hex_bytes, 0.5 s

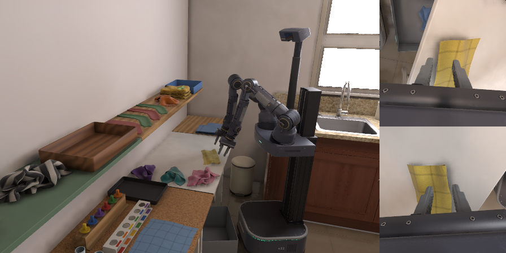R 237 859 2046, -38 93 -2, 92 38 7, 35. L 250 858 1863, -37 93 -3, -93 -37 -6, 35. Base. Camera 1670, 0 33 94, 100 -1 0

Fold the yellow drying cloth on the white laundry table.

77778F80877C865A77A889238C570A8F17F17F8A56800800800
